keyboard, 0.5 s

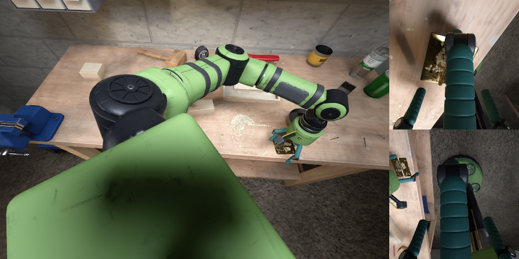R 378 269 6, 0 100 0, 52 0 -85, 102. L 342 535 203, -2 99 -14, 76 -7 -65, 100. Camera 549, 0 88 47, 100 0 0

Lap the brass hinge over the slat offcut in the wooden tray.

L> d2 f3 s8 q7 z2
